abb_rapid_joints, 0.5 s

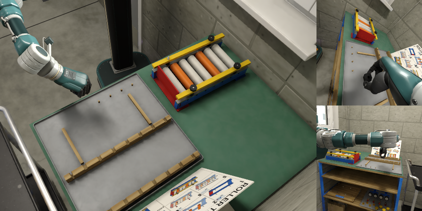R joints 108 73 -110 83 128 -69 -64, 523 -358 140, 0 0 -100, 40 92 0, 12, tips 15 29 124, 15 66 125, 6 45 63, -10 42 56, -22 42 51. Torso joints 636. Base. Camera 1144 -377 1013, -45 25 -86, 41 91 5
MoveAbsJ [108.5,73.0,-110.3,83.0,128.0,-69.5,-64.1], vmax, fine, tool0;
g_MoveTo 11.8;
Set_thumb [14.8,28.6,124.3];
Set_index [15.0,66.1,125.2];
Set_middle [6.3,44.8,62.9];
Set_ring [-10.2,41.9,56.4];
Set_little [-21.7,41.5,51.3];
Set_torso [636.1];
Set_base [0.0,0.0,0.0];

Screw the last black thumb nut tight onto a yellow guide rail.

MoveAbsJ [108.4,68.6,-109.8,100.4,123.6,-59.6,-49.8], vmax, fine, tool0;
g_MoveTo 0.0;
Set_thumb [15.9,42.3,120.6];
Set_index [16.8,52.5,121.4];
Set_middle [6.3,44.8,62.8];
Set_ring [-10.5,42.2,56.2];
Set_little [-21.3,41.5,51.2];
Set_torso [637.1];
Set_base [-0.1,-0.1,0.0];
